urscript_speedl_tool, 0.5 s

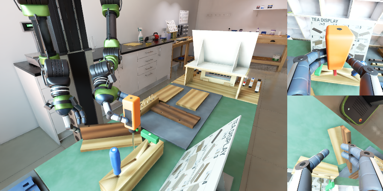R -270 390 495, 22 97 12, -2 -12 99, 29, tips 0 -24 146, 12 22 147, -12 23 146. L -44 284 407, 75 41 -52, -58 3 -81, 35, tips 0 28 145, 12 -25 145, -12 -24 145. Base. Camera 534, -1 46 89, 100 1 0

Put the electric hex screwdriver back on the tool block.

speedl(in_tool([0.000, 0.001, 0.000, 0.00, 0.00, 0.00]), a=5) # right
rq_move(195) # right
set_thumb([0.000, 0.000, 0.000]) # right
set_index([0.000, 0.000, 0.000]) # right
set_middle([0.000, 0.000, 0.000]) # right
speedl(in_tool([-0.002, 0.013, 0.021, -0.02, 0.02, 0.00]), a=5) # left
rq_move(214) # left
set_thumb([0.000, -0.003, -0.002]) # left
set_index([0.000, 0.000, 0.000]) # left
set_middle([0.000, 0.000, 0.000]) # left
set_base([0.000, 0.000, 0.000])
